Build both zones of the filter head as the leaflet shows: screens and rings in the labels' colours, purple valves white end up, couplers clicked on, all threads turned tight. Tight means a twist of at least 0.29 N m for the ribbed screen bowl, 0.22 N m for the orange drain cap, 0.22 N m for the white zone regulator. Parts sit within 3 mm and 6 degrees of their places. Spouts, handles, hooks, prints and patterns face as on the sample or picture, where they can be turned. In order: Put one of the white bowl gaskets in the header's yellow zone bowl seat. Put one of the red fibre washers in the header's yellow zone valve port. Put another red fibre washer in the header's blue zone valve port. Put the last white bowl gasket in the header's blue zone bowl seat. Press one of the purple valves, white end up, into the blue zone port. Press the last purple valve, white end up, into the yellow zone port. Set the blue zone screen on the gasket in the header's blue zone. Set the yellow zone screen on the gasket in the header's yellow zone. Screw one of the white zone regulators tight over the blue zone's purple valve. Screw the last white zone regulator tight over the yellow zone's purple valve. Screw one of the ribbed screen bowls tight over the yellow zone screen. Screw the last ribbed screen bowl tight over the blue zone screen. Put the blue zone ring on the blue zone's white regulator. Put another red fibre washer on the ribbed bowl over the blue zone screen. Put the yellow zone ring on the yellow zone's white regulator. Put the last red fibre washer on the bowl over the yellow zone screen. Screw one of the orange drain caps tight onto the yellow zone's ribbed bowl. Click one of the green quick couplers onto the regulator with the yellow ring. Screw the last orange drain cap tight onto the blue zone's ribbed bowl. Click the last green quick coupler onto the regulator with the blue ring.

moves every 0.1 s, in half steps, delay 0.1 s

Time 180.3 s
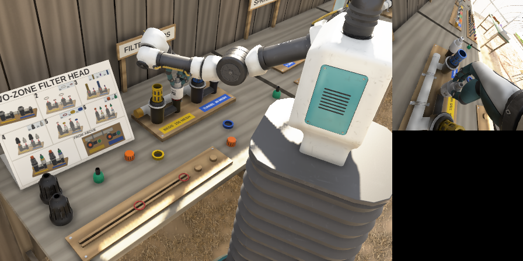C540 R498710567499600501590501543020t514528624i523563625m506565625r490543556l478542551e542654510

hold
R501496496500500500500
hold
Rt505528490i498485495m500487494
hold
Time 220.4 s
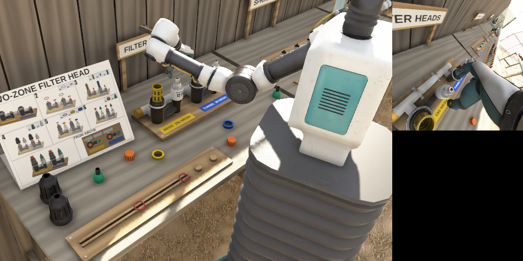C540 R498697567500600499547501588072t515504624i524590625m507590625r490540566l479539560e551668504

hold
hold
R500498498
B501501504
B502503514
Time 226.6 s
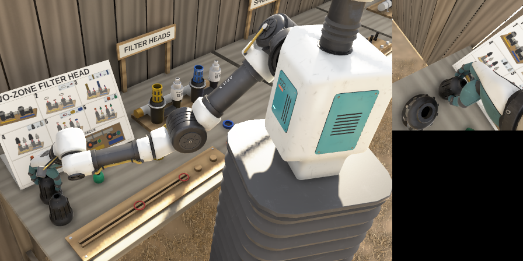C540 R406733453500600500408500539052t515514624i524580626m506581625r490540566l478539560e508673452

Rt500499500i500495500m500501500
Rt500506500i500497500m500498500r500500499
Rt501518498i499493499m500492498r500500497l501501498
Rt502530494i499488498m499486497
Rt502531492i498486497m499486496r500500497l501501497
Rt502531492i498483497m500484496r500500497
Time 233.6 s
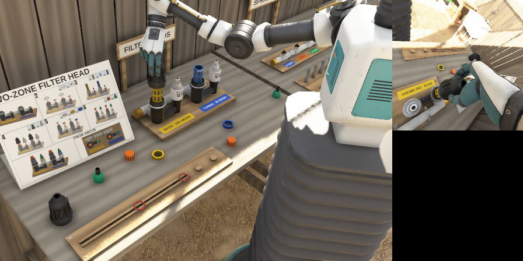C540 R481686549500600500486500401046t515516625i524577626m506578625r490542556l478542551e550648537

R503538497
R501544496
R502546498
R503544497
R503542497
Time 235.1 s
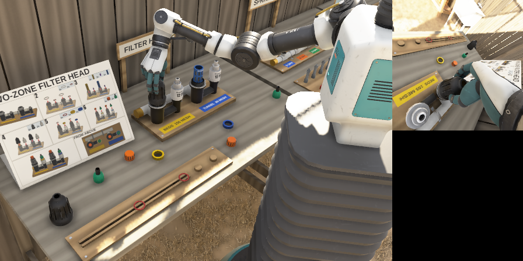C540 R481705549500600501462500408046t515516624i524577626m506578625r490542556l478542551e558659537

R503502497500592500500
R503502497500604500500
R502502498500608500500
R502502500500608500500
R502502500500608500500
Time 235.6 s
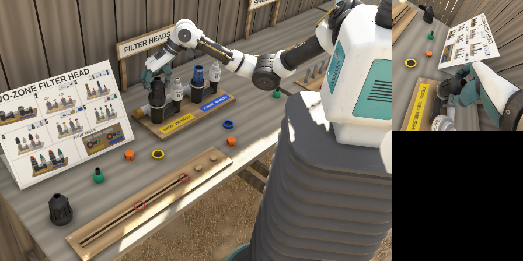C540 R481705549500600500405500468046t515516624i524577626m506578626r490542556l478542551e576677534

R502502500502608498500
R502502500502610498500
R504502499502610500500
R504502499502610500500
R504502499502610498500
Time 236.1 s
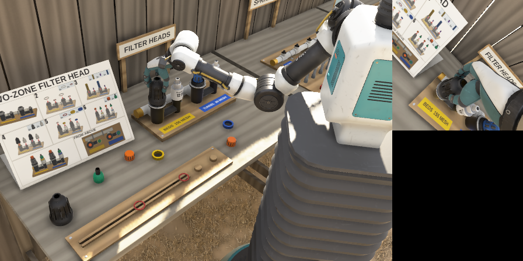C540 R481705549500600499421500562046t515516624i524577626m506578625r490542556l478542551e573682513

R504502501500608498500
R504502501500606498500
R504502499502608498500
R506502499502602500500
R506502499500582500500
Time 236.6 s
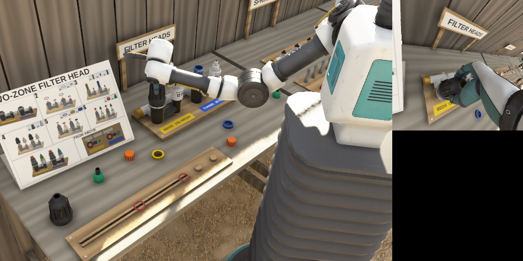C540 R481705549500600499507501600046t515516624i524576626m506577625r490542556l478542551e556669505

R506502499500564498500
R506502499500558498500
R506502499500552500500
R506500499500532500500
hold
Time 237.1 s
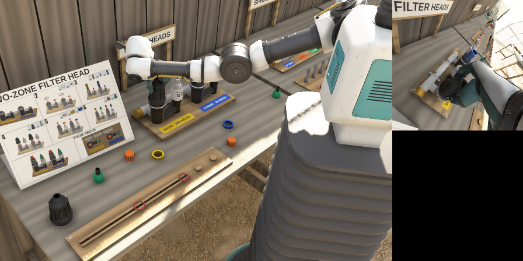C540 R481705549500600500563500578046t514516624i524576626m506578625r490542556l478542551e542650507

hold
R503496497500500500500
hold
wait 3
R505498497500492500500t502518497i499492499m500491498
R505500497500478500500t500502500i500499500m500499500
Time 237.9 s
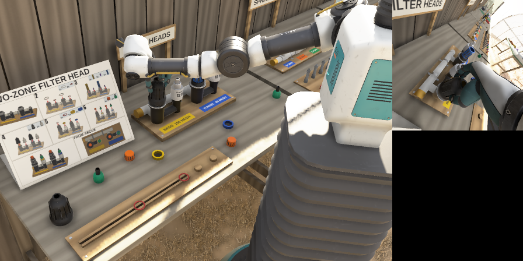C540 R481705549500600500566500575046t514516624i524576626m506578625r490542556l478542551e541647507

R503502497498456500500t499498500i500502500m500502500
R503502497500438500500t499497500i500504500m500504500
R503500497500426500500t499495500i500505500m500505500r500499502l500499501
R503498497500412500500t499497500r500500504l501498503
R503496497500398500500t500499500i500501500m500501500r500499503l501498506
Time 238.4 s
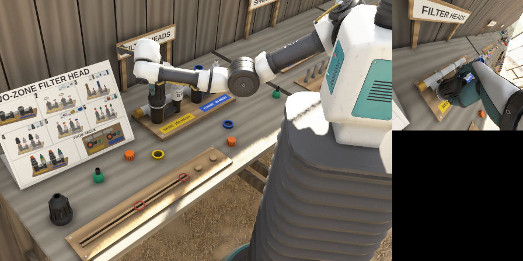C540 R481706549500600499529501596055t515511625i524580626m506581626r490542556l478542551e552664505

R503496497502390500500t500501500r500499506l500500504
R503494497500392502500t500502500m500499500l500500503
R504494499500390502500r500499505l500500502
R502496498500390500500r500500502
R502496498500390500500r500500502l501500502
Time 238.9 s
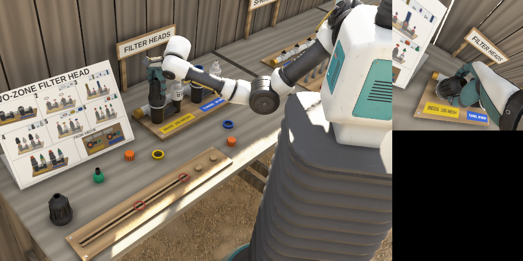C540 R481706549501600500437501577056t515511625i524582626m506582626r490540564l478540557e570681509

R502496498500392500500
R502496498500392500500
R502494498498388500500l500499501
R502494498498390500500
R502494500498390498500
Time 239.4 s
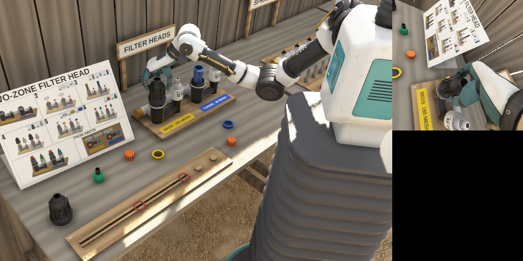C540 R481706549501600501401501487056t515511625i524582626m506582626r490540566l479540559e577679530

R502494500498394498500
R502494500498398500500
R502494498498416500500
R503494497498434498500
R503494497500444498500
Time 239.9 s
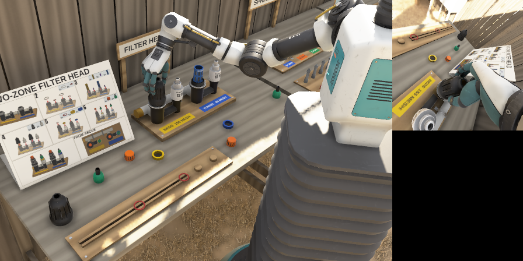C540 R481705549500600501456500410056t515511625i524582626m506582626r490540566l478539560e558660537

R503494497500448500500
R503494497500464500500
hold
hold
hold
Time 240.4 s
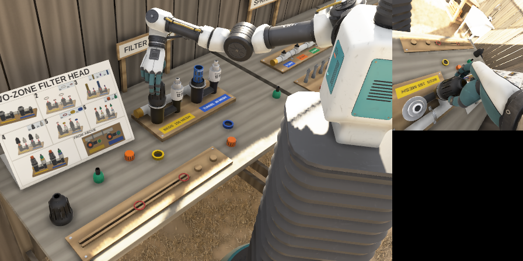C540 R481705549500600500486500401056t515511625i524582626m506582626r490540566l478539560e549649535

hold
R504496499500506502500t500503500i500496500m500496500
R506496499500510502500t500504500i500495500m500495500
R506496499500512500500t500505500i500499500m500499500
R504496499500518500500t500504500i500501500
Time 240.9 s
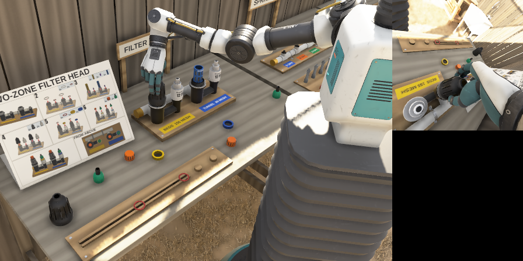C540 R481705549499600500483500402052t515513625i524580626m506581626r490540566l478539560e551652536

R504498499502538500500t501504499i500497499m500496499
R504496499502558500500t502515498i499489499m500489498r500500498l501500498
R504496499500570500500t503525494i498483497m500484496r500500497
R504496499500582500500t503528493i498482497m500482495l501501497
R502498500500598500500t503529493i498482497m500481495r500500497
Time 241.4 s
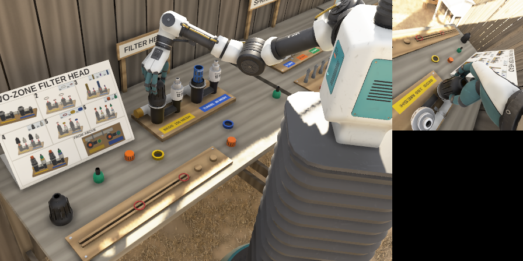C540 R482705549500600501446501416048t514517624i524579626m506581626r490540564l479539558e563665538

R502496500500606500500t503528493r500500497l501501497
R502496500500610502500
R502498500502610502500r500500497l500500498
R502498502502610500500l500500498
R502496502502610500500
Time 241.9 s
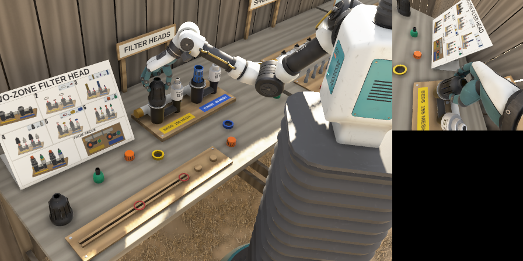C540 R481705549500600500400500495047t516518624i525579626m506580625r490540560l479540554e578680529

R502498502502610500500r500501497l500501498
R504498501502610498500
R504496501502608498500
R504498501502610498500t499529493m500484496r500501499l500501499
R504498501502612498500
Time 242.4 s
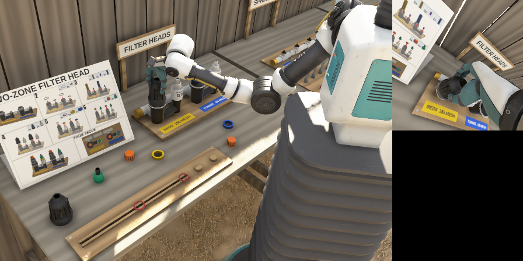C540 R481705549500600498451501587047t518517625i525578626m506579625r490541557l478541552e566678507

R504498501502608498500
R504498501502606498500t498530492r500501499
R506496501502592498500
R506496501502572498500
R506496501500562498500
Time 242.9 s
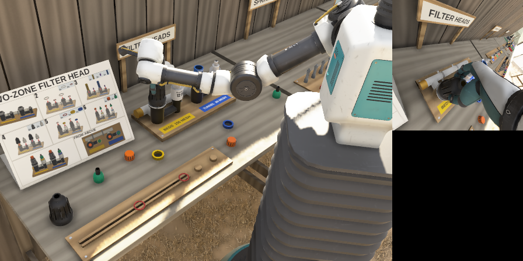C540 R481705549499600499533501594047t516515625i525577626m506578625r490542556l478542551e551664505

R508496498500554498500i497487497m500486496
R508496498500536498500
R508496498500516498500
Rt503532492
hold
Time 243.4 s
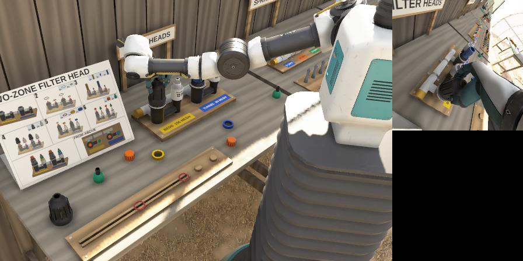C540 R481706550499600500567501574047t514515624i524576625m506578625r490542556l478542551e541648508

R503496497500500500500
hold
hold
hold
R503496497500500500500
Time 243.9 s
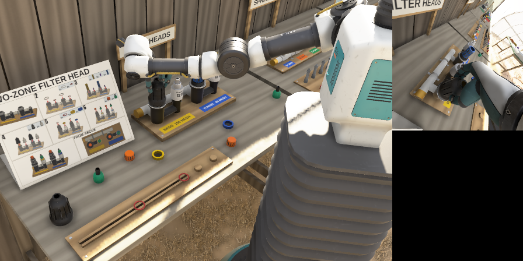C540 R481706550499600500567501574047t514515624i524576625m506578625r490542556l478542551e541648508

hold
Rt504532492i498486497
hold
hold
R506496499500490498500t502516497i499493499m500492498
R508496498499478496500t499500500i499500500m500499500
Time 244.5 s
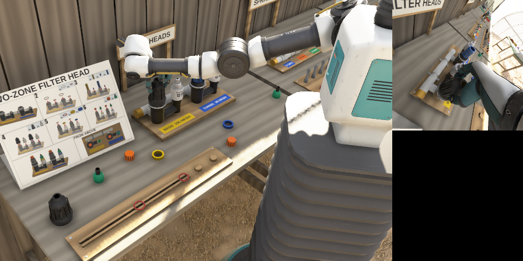C540 R481706550499600499566501575047t515515624i524577625m506578625r490542556l478542551e541648508

R508496498502458498500t499498500i500502500m500502500
R505496497502440500500t498497500i500504500m500505500
R505496495502428500500t498496500i500506500m500506500r500499502l500499501
R503498495500414500500t499498500i500504500m500503500r500497503l500500503
R503498497500400500500r500498506l500499504
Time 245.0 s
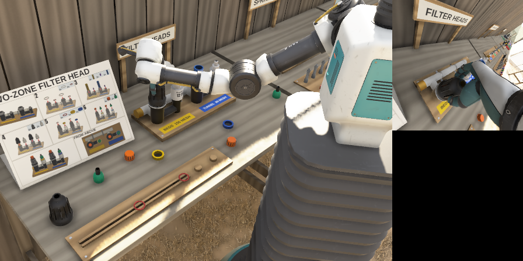C540 R481705549501600500522500598058t515510625i524582625m506583625r490542557l478541552e551664505

R502496500502392500500t500501500m500499500l501497504
R502496498502390500500t500502500r500500503l501498505
R502498498500392500500r500500502
R502498498500390502500r500500502
R502496498500388502500r500500502l500500502
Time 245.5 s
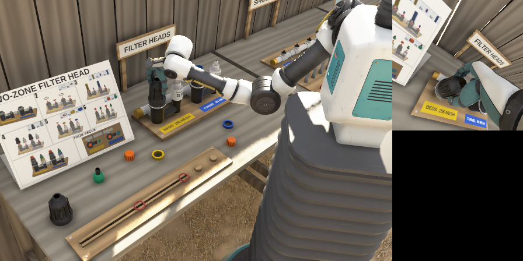C540 R482706549501600501431500572057t515511625i524583625m506583625r490540563l479539558e570681509

R503496497500390500500r500500502
R503496497498392500500r500500502
R502496498498392500500
R502496498498388498500
R502496498498390498500
